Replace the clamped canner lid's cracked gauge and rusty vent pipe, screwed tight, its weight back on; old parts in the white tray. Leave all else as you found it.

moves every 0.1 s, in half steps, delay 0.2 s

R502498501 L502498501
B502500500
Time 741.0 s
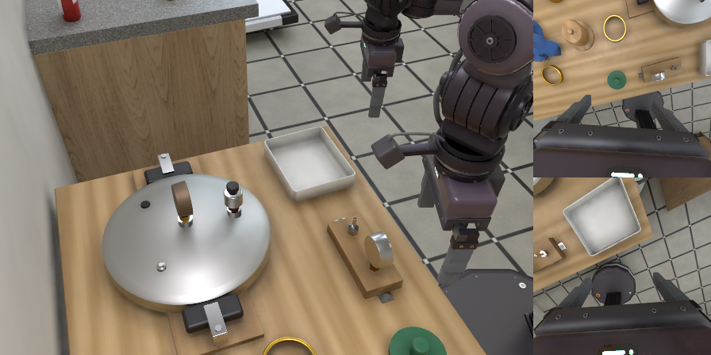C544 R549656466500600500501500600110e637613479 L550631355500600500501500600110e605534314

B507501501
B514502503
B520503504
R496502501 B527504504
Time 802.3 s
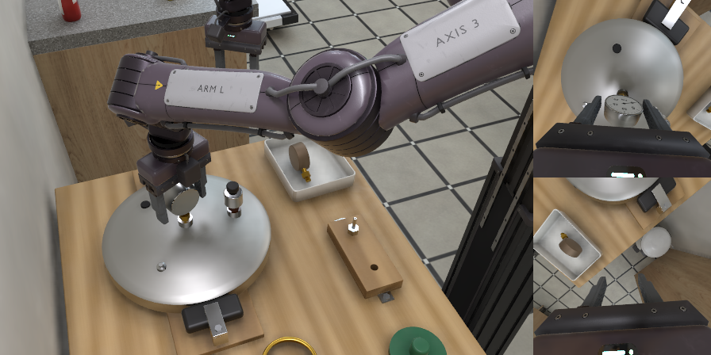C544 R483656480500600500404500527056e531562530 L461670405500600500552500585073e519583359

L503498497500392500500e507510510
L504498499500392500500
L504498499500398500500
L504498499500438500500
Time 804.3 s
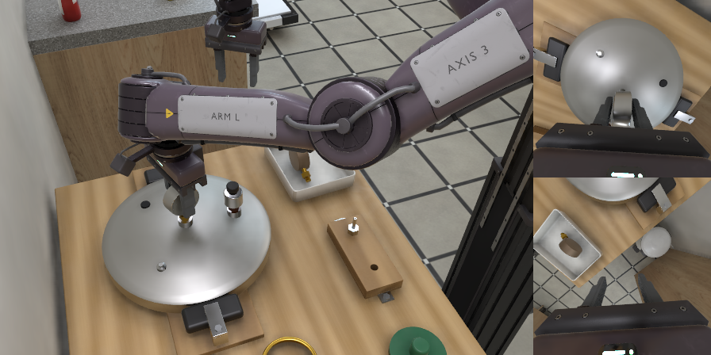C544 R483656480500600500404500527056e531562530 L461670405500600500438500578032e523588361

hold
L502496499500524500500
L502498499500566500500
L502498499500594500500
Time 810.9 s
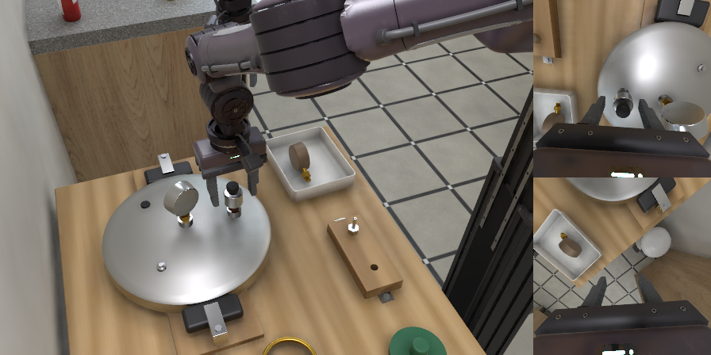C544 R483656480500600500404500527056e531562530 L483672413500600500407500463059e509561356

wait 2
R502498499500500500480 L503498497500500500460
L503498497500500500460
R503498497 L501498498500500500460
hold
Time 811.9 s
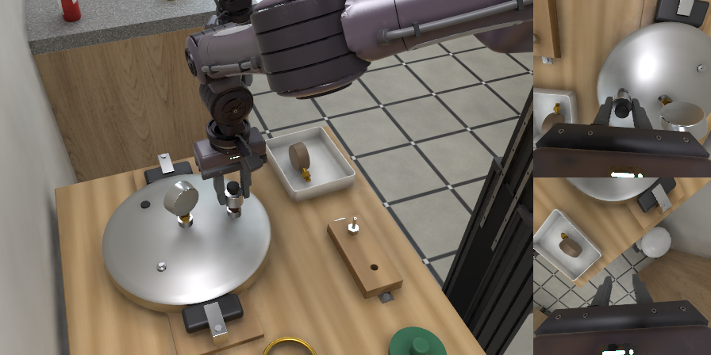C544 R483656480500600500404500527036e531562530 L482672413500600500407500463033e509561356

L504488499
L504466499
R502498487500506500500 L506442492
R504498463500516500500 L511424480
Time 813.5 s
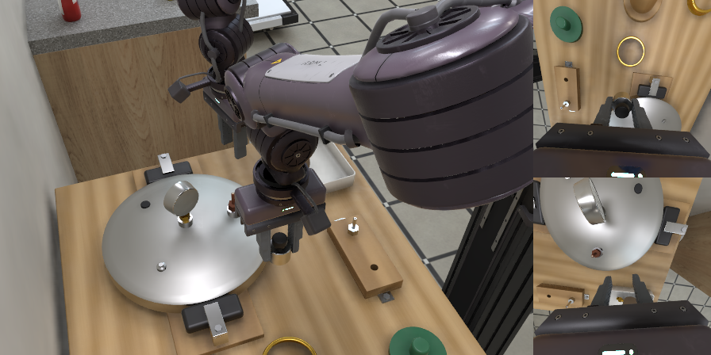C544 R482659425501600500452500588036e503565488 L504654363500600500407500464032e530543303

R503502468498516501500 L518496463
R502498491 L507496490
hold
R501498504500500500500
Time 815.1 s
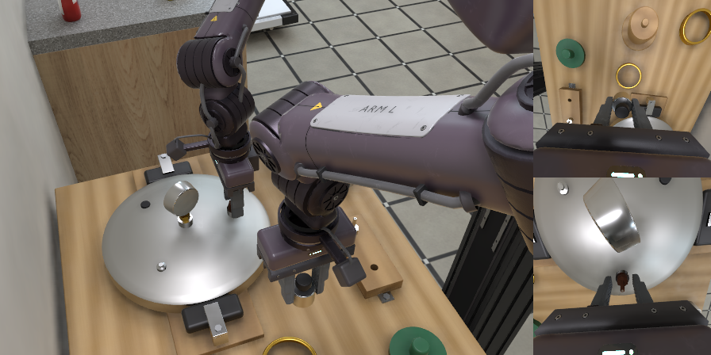C544 R482677412500600500467500594036e506575475 L509653351500600500407500463032e539542297

hold
R502498501500500500464
R502498501
hold
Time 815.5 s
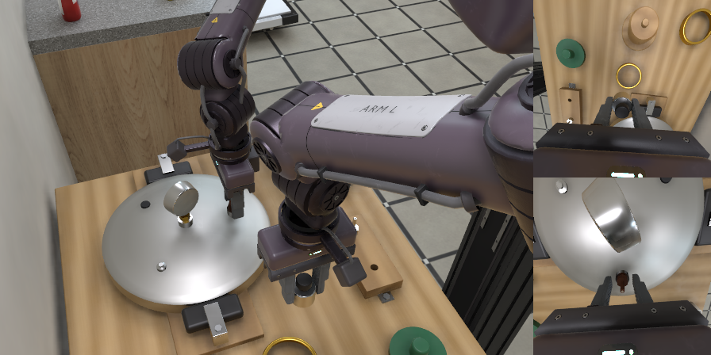C544 R482678412500600500467500594036e506575475 L509653351500600500407500463032e538542297

hold
hold
hold
hold
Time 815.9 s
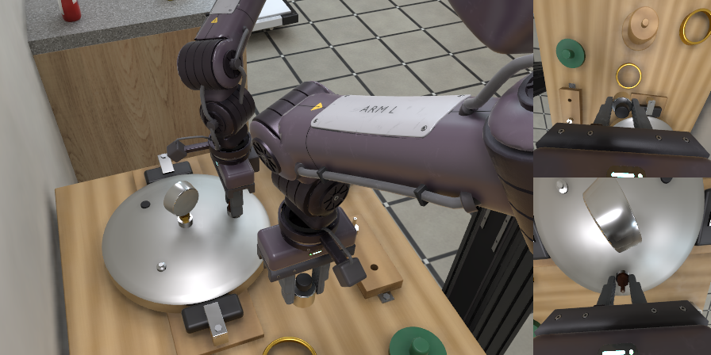C544 R482678412500600500467500594017e506575475 L509653351500600500407500464032e539542297

hold
R502498499500474500500e493488492
R502498499500430500500
R502498499498402501500
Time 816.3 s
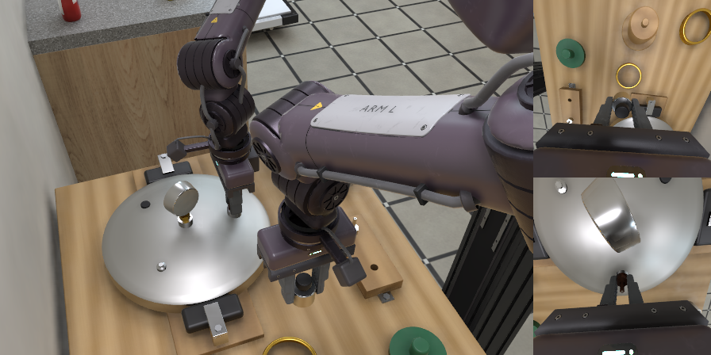C544 R482678412500600500465500594017e506575474 L509653351500600500407500464032e539542297

R502498499500392500500e484464482
R502498499500390500500
R502498499500392500500
R504498499500392500500
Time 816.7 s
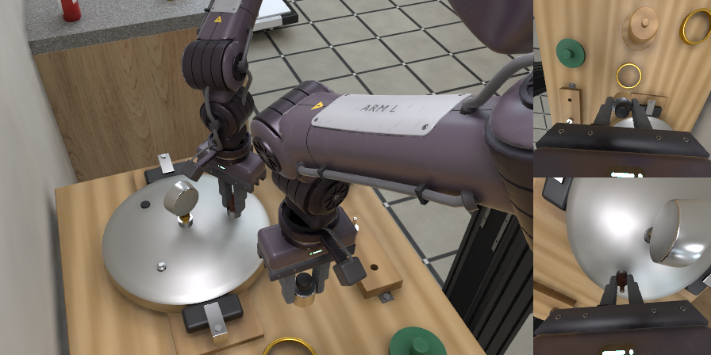C544 R482678412500600500407500536017e502567471 L509653351500600500407500463032e539542297

R504498499500392500500e490464474
R504498501500392500500e494476479
R504498501500392500500e497488490
R504498501500392500500e500500494
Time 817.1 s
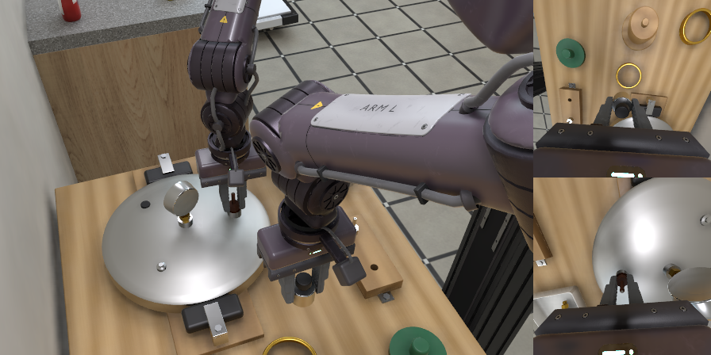C544 R482677412500600500410500456017e500560467 L509653351500600500407500463032e539542297

R504498501500392500500e501500496
R504498501500392500500e501500496
R504498501500392500500e501502496
R504498501500392500500e501502496
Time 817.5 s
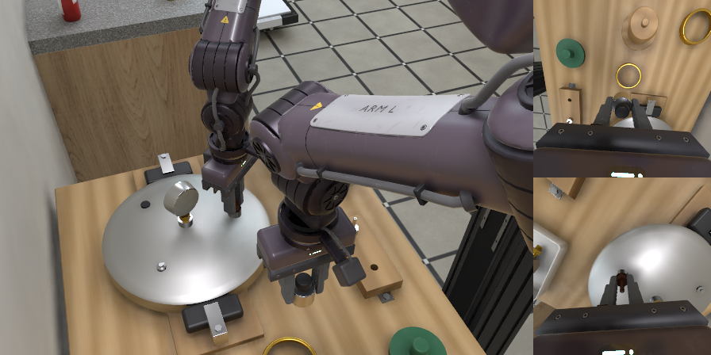C544 R482677412500600500472500404017e500559467 L509653351500600500407500463032e539542296

R504498501500392500500e501504498
R504498501500392500500e501504496
R504498501500392500500e501504496
R504498501500392500500e500502494
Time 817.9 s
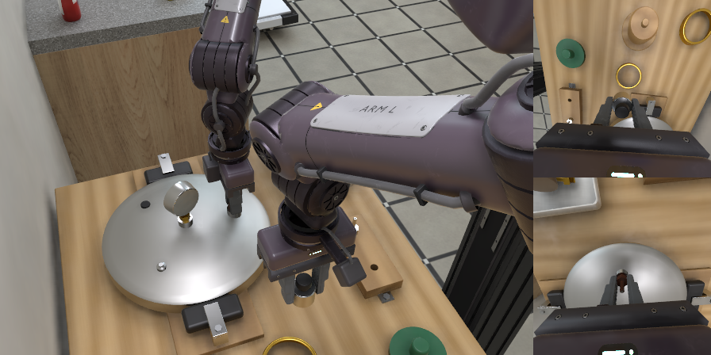C544 R482677412500600500552500415017e500559467 L509653351500600500407500463032e539542297

R502498501500394500500e501502496
R502498501500392500500e501504496
R502498501500392500500e501502496
R502498501500392500500e501504496
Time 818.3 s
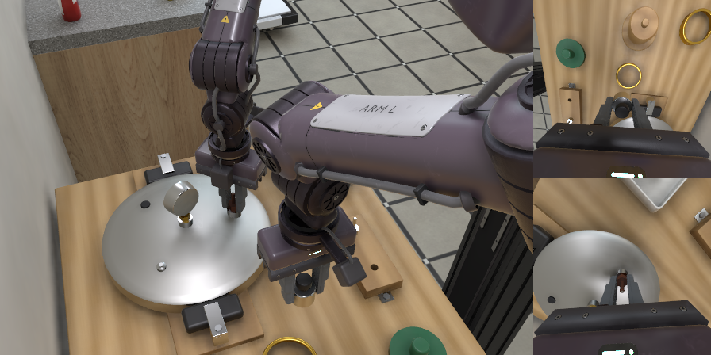C544 R482677412500600500598500480017e500559467 L509653351500600500407500463032e539542297

R502498501500392500500e500496492
R502498501500416500500e499496490
R502498501500462500500
hold
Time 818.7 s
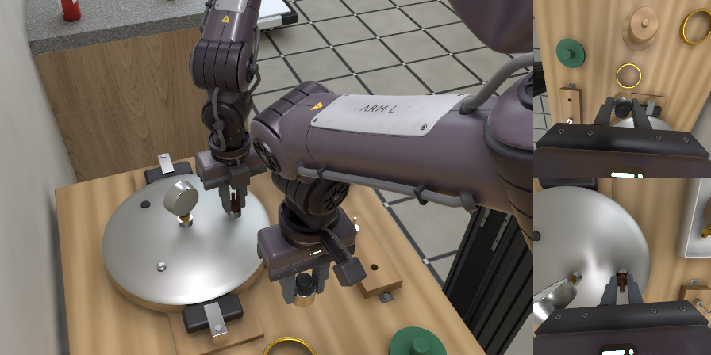C544 R482677412500600500588500548017e499559466 L509653351500600500407500464032e539542297

R502498501500500500500
hold
R502498501500500500514
hold
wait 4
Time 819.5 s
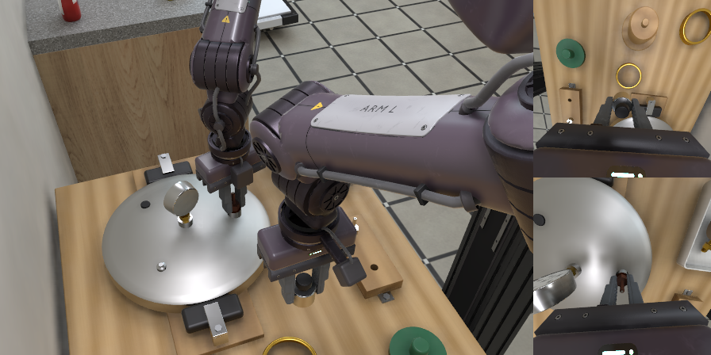C544 R482677412500600500583500556017e499558466 L509653351500600500407500464032e539542297

R503500503500524500500
R503500503500566500500
R501498504500596500500
R501498504500604500500
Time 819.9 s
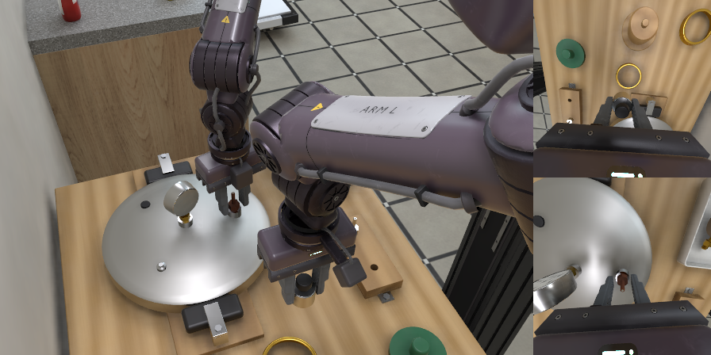C544 R483677412500600500590500543031e500561467 L509653350500600500407500463032e539542297

R503498503500604500500
R503498503501604502500
R502498501501604502500
R501500502500604500500
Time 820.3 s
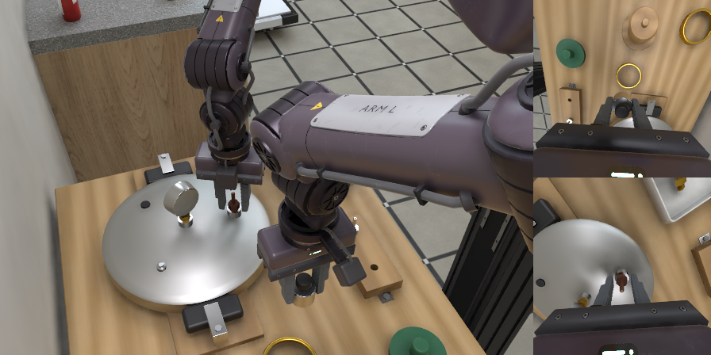C544 R482677412500600500594500466031e502568472 L509653351500600500407500464032e538542297

R501500502500604500500
R503498503500606500500
R503498503500606500500
R502500501500604500500
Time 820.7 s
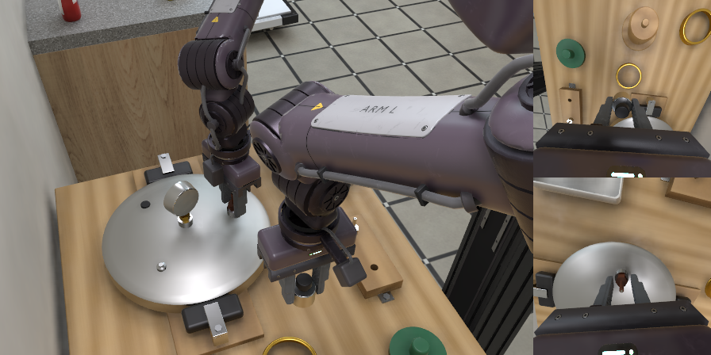C544 R482677412500600500550500413031e505573474 L509653351500600500407500464032e539542297

R502500501500604500500
R502498501500604500500
R502498501500604500500
R503498503500604500500
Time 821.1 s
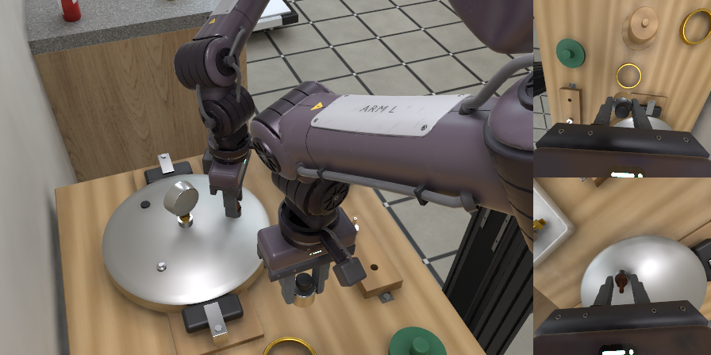C544 R482677412501600500462500407031e510581476 L509653351500600500407500464032e539542297

R501498504501604502500
R501500502501604502500
R502500501500604500500
R502498501500604500500
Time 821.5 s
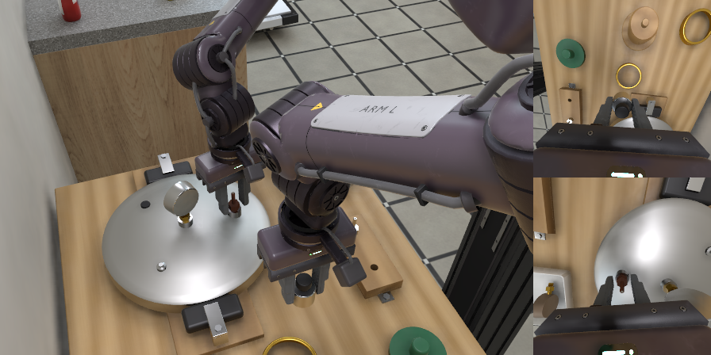C544 R482677412500600500407500463031e514587477 L509653351500600500407500463032e539542297

R502498501500604500500e515518494
R502498501500606500500
R502498501500606500500
R502498501498604501500
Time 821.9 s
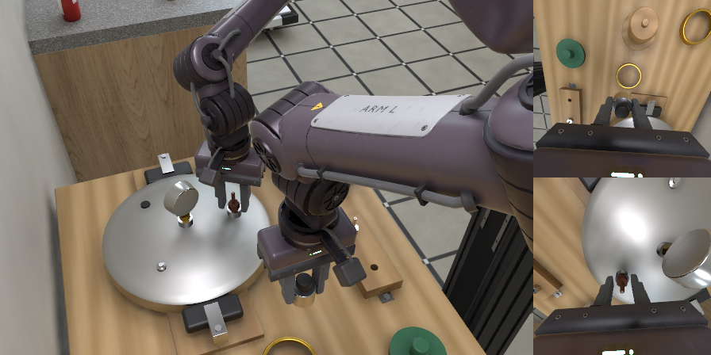C544 R482677412500600500409500541031e518592476 L509653351500600500407500464032e539542297

R503500503500604500500
R503500503500604500500
R502498501500580500500
R502498501500538500500
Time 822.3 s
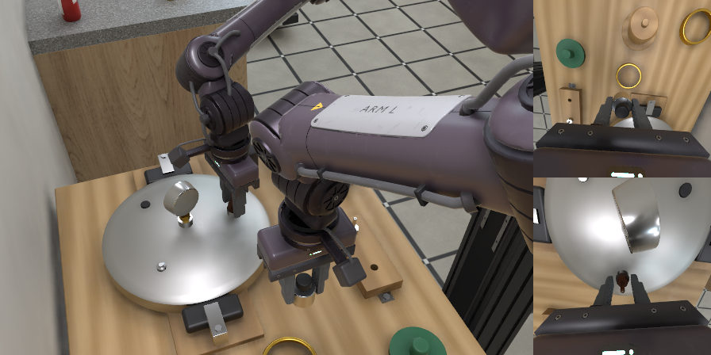C544 R482677412500600500467500594031e524597474 L509653351500600500407500463032e539542297

hold
hold
hold
hold
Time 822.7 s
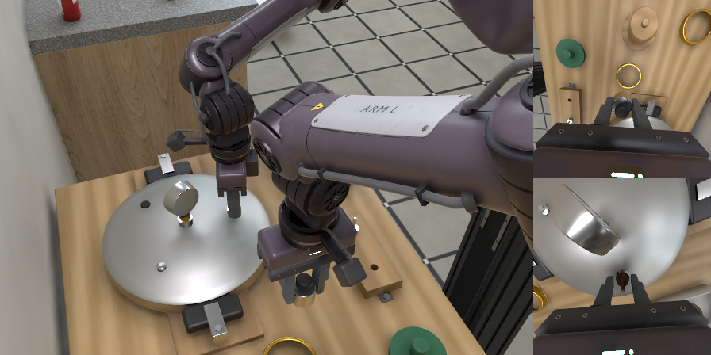C544 R483677412500600500493500600031e525598474 L509653351500600500407500463032e539542297

hold
R502498506
hold
hold
hold
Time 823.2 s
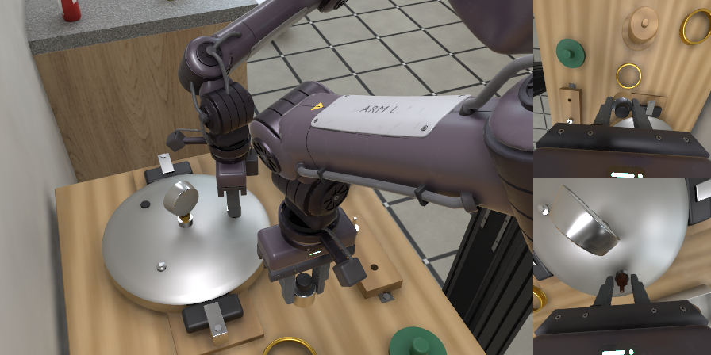C544 R482677413500600500493500600031e525598474 L509653351500600500407500464032e539542297

R502498501500500500469
hold
hold
R503498503
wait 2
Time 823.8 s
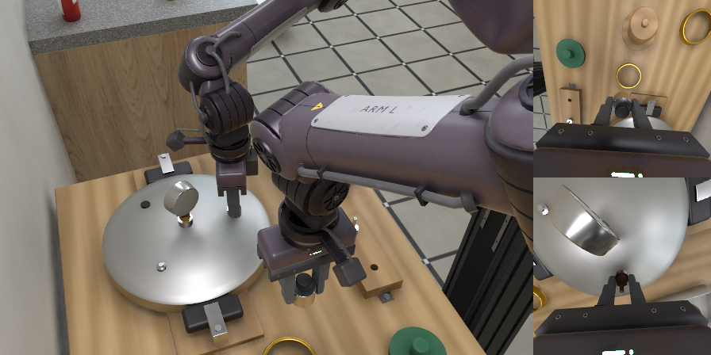C544 R482677412500600500493500600017e525598474 L509653351500600500407500463032e539542297

R503498503501476502500
R503498503501432502500
R503498503500404500500
R503498503500396500500
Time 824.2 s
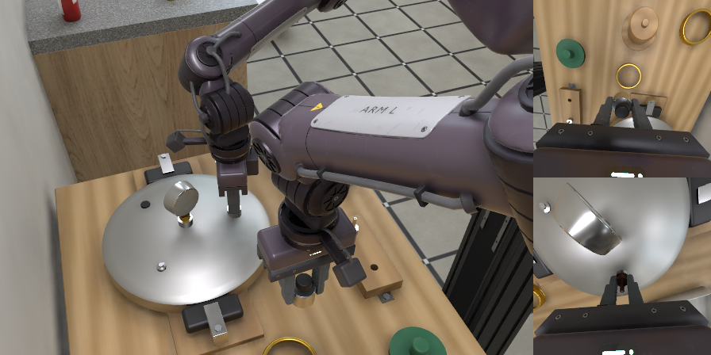C544 R482677412500600500485500599017e525598474 L509653350500600500407500463032e539542297

R503498503500396500500
R503498503500396500500
R503498503500394500500
R503498503500394500500e471470500
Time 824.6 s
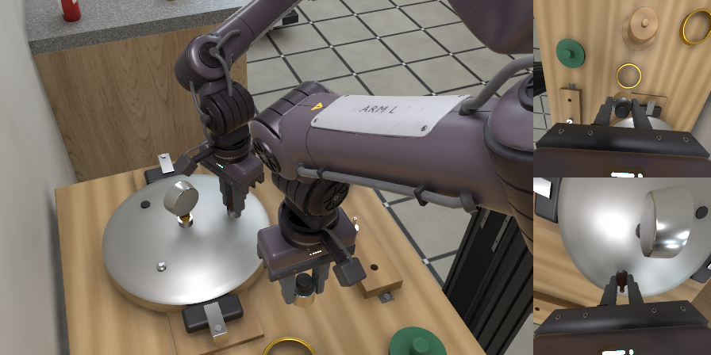C544 R482677412500600500415500553017e518592476 L509653351500600500407500464032e538542297

R503498503500396500500
R503498503500396500500
R503498503500396500500
R503498503500396500500
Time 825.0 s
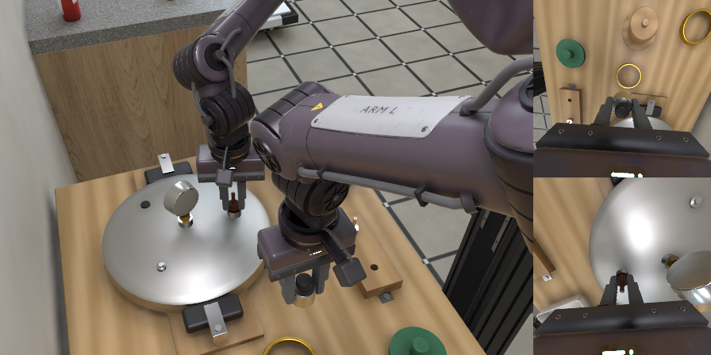C544 R482677413500600500403500476017e513586477 L509653351500600500407500464032e539542297

R503498503500394500500
R503498503500394500500
R503498503500396500500
R503498503500396500500
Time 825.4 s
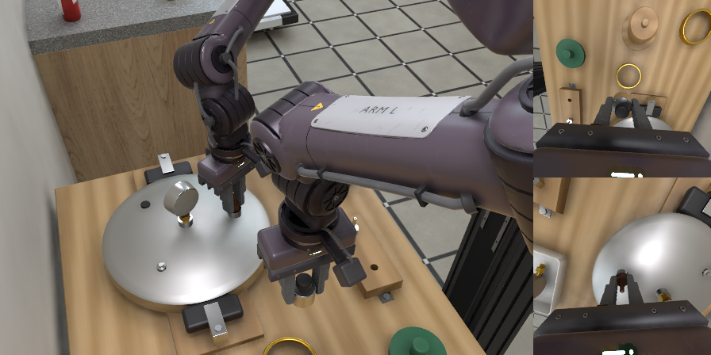C544 R482677412500600500451500413017e509581477 L509653350500600500407500463032e539542297

R503498503500396500500
R503498503500394500500
R503498503500394500500
R503498503500396500500
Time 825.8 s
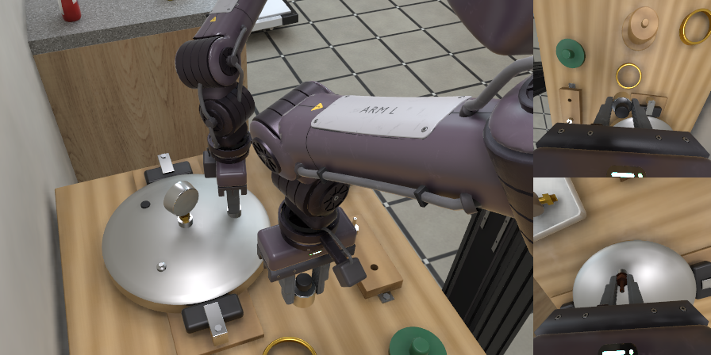C544 R482677412500600500528500404017e506575475 L509653350500600500407500463032e539542297

R503498503500396500500
R504498505500394500500
R504498505500396500500
R504498505500396500500e486464475
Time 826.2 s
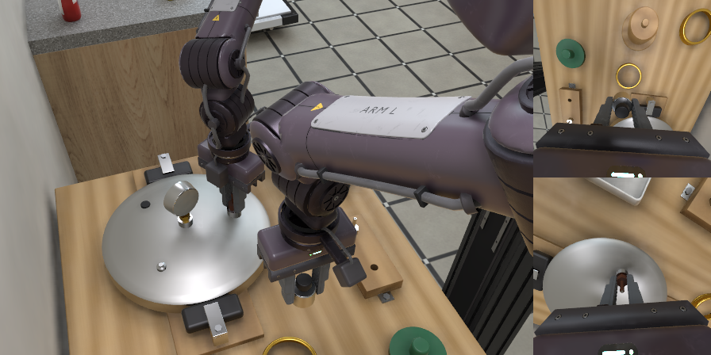C544 R482677412500600500589500454017e502568473 L509653350500600500407500463032e539542297

R503498503500394500500
R503498503501394502500
R504498505501420502500
R504498505500462500500
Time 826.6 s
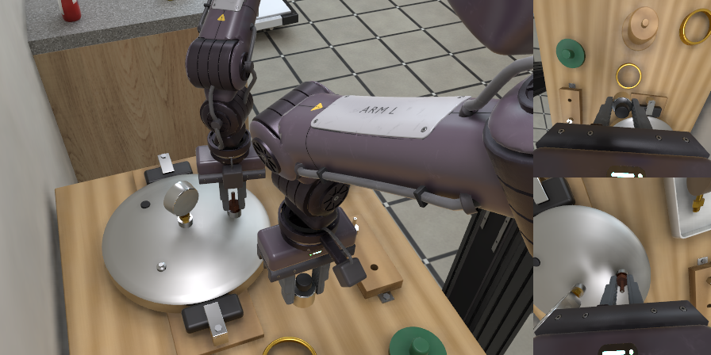C544 R482677412500600500595500532017e500560468 L509653350500600500407500463032e538542297

hold
hold
R504498505500502500514
hold
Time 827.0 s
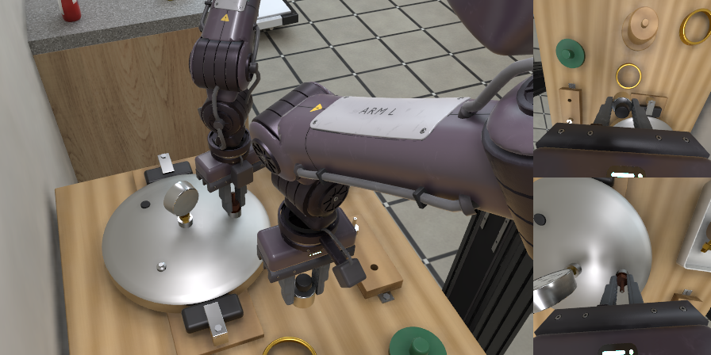C544 R482677412500600500582500557017e499559467 L509653350500600500407500463032e538542297

hold
hold
R502498499500508500500
R501498498500544500500
R501498498500584500500
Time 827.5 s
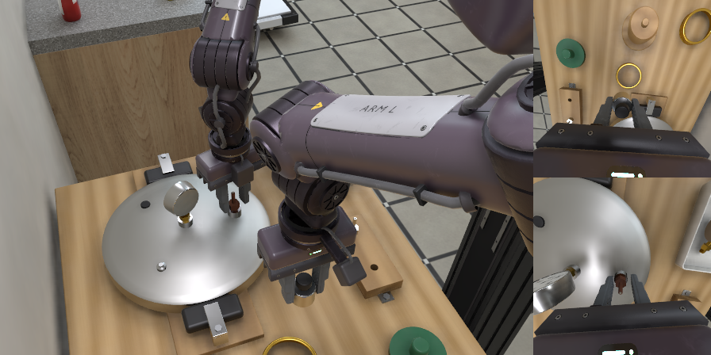C544 R483677413500600500583500555031e499559467 L509653351500600500407500464032e538542297

R501498502501602502500
R503498503501604502500
R503500503500604500500
R503500503500606500500
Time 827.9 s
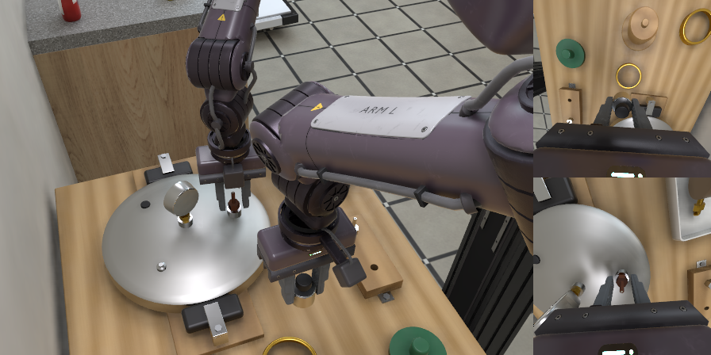C544 R482677413500600500600500506031e501564470 L509653350500600500407500463032e539542297

R502498501500606500500
R502498499498604501500
R502500501500604500500
R503500503500604500500
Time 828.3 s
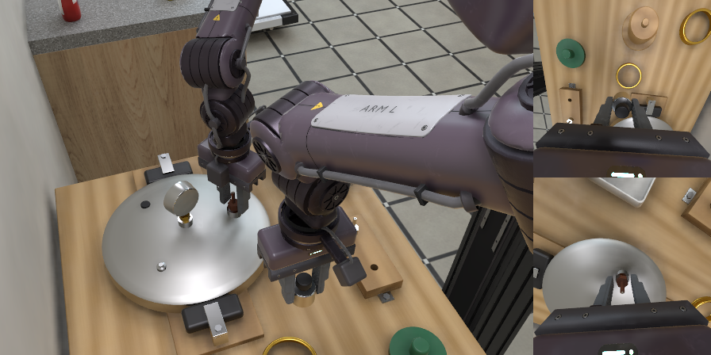C544 R483677413500600500573500432031e504571474 L509653351500600500407500464032e539542297

R502498501500604500500
R502498501500604500500
R501498504501604502500
R501498504501606502500
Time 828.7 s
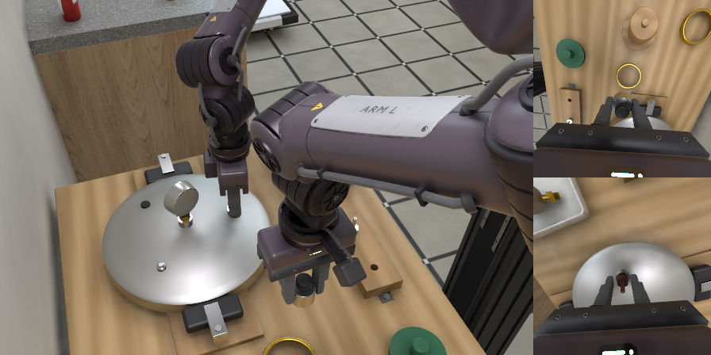C544 R483677413501600500492500400031e508579476 L509653351500600500407500463032e539542297

R502498501500606500500
R502500501500604500500
R502500501500604500500
R502498501500604500500
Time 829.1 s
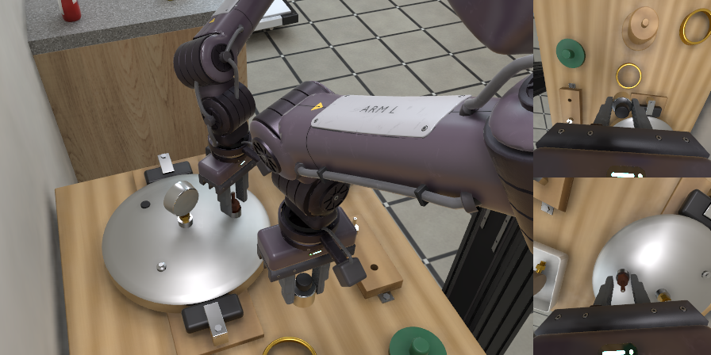C544 R482677413500600500422500437031e512585477 L509653351500600500407500463032e539542297

R503498503500604500500
R502498501500604500500
R502498501500604500500e515516494
R502498501500604500500
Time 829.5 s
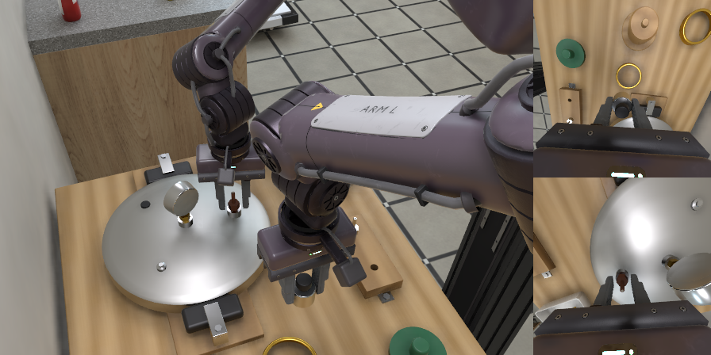C544 R482677413500600500401500512031e517591477 L509653351500600500407500463032e539542297

R502498501500604500500
R502500501500606500500
R502500501501604502500
R501498504501596502500
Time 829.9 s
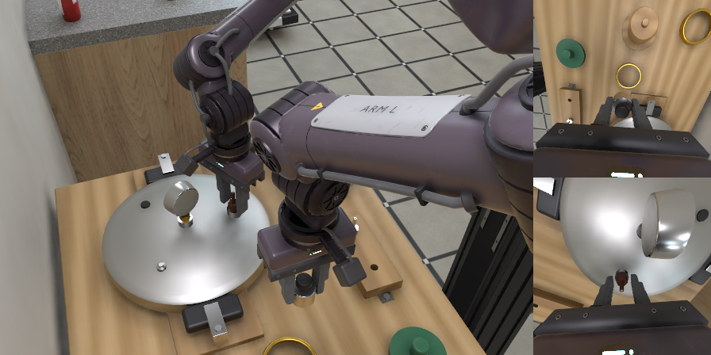C544 R483677413501600500440500580031e522595475 L509653351500600500407500463032e539542297

R501498504498560501500
R502498501498520501500
hold
R502498501500500500500
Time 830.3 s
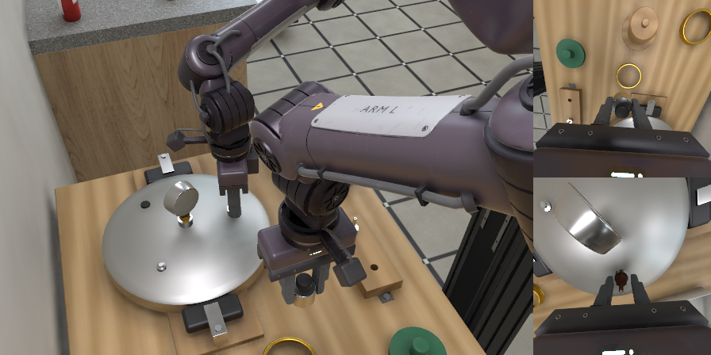C544 R482677413500600500493500600031e525598475 L509653351500600500407500463032e539542297

hold
hold
R502498501500500500469
hold
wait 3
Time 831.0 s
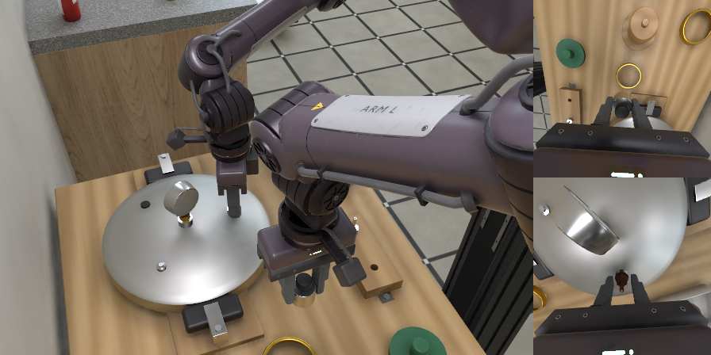C544 R483677413500600500493500600031e525598474 L509653351500600500407500464032e539542297

hold
R501500504500492500500
R501500504500452500500
R501500504501412502500
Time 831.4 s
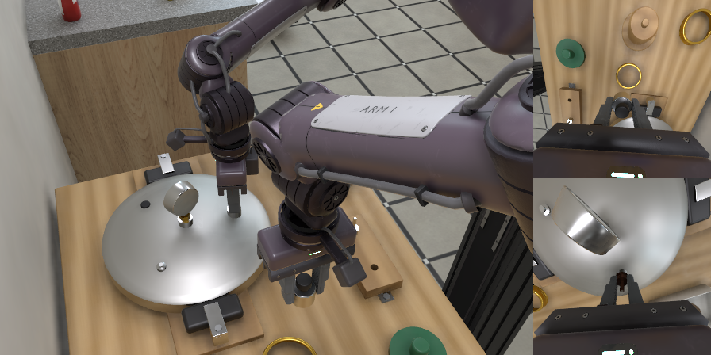C544 R483677412500600500492500600017e525598474 L509653350500600500407500463032e539542297

R503500503500396500500
R503500503500392500500
R503500503500390500500
R503500503500390500500
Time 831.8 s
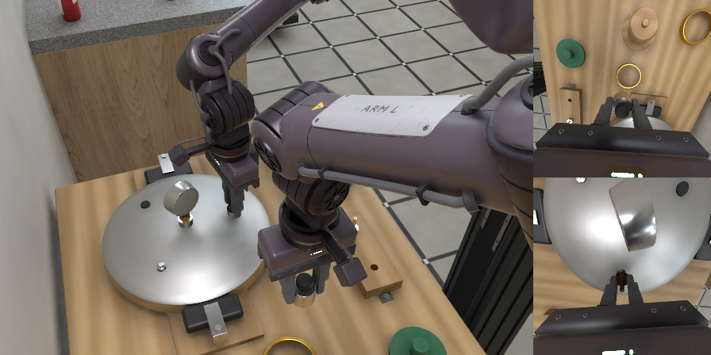C544 R482677413500600500441500581017e521595476 L509653351500600500407500463032e538542297

R503500503500390500500
R503500503500392500500
R503500503500392500500
R503500503500390500500
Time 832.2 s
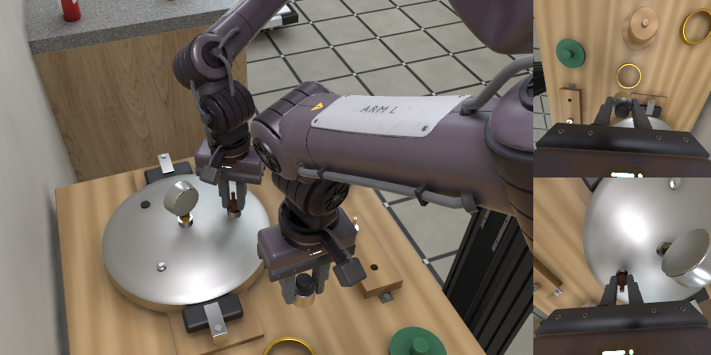C544 R482677413500600500400500499017e515588477 L509653351500600500407500464032e538542297

R503500503500392500500e476468497
R503500503500392500500
R503500503500390500500
R503500503500390500500
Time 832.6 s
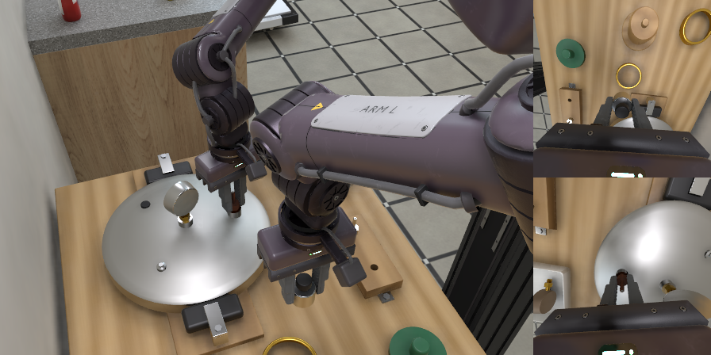C544 R482677413500600500426500433017e511583477 L509653351500600500407500463032e538542297

R503500503500392500500
R503500503500392500500
R503500503500390500500
R503500503500390500500
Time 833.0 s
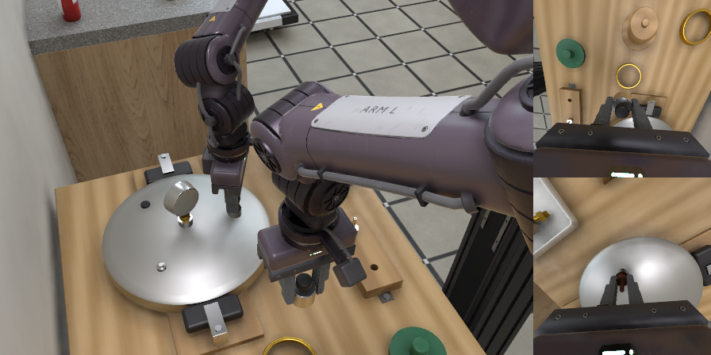C544 R482677412500600500500500400017e507577476 L509653350500600500407500463032e539542297

R504500505500392500500
R504500505500398500500
R504500505500436500500
hold
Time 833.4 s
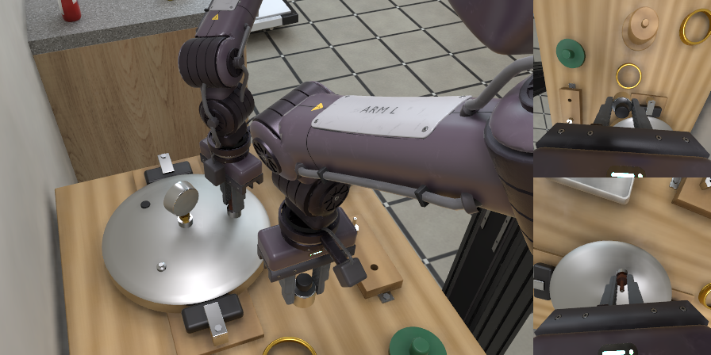C544 R482677412500600500580500441017e503569473 L509653350500600500407500463032e538542297

hold
hold
R504500505500500500514
hold
hold
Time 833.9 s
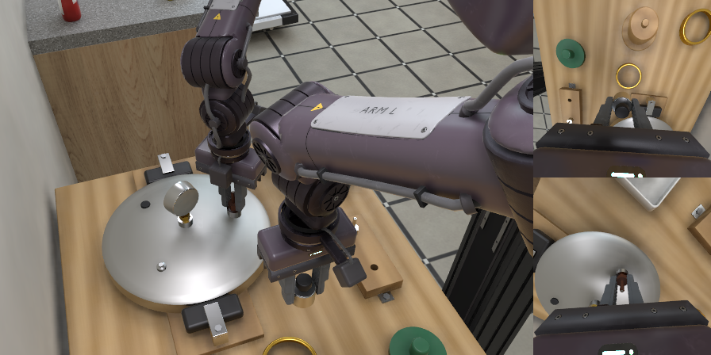C544 R482677412500600500590500457017e503568473 L509653350500600500407500463032e538542297

hold
hold
hold
R504498499500524500500
R504498499500566500500
